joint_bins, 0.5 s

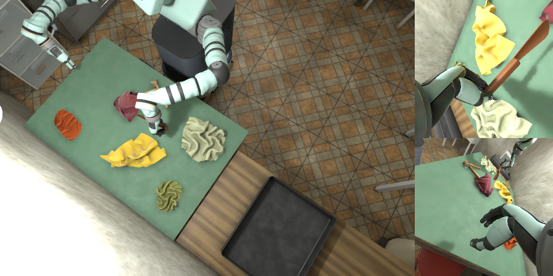R joints 92 71 -37 81 145 -106 -12, 637 -244 93, 0 0 -100, 18 98 0, 40, tips 13 13 105, 18 66 105, 3 66 105. L joints 140 74 -103 84 131 -111 71, 637 314 119, -43 25 -87, -90 -15 41, 7, tips 13 -30 104, 17 -50 105, 5 -49 105. Torso joints 39. Base. Camera 797 667 1245, -20 -15 -97, -57 82 -1

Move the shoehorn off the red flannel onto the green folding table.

128 128 128 128 128 128 128 127 128 128 128 128 128 128 128 128 128 91 133 138 104 138 153 86 0 128 128 128 128 128 128 128 128 128 128 128 128 128
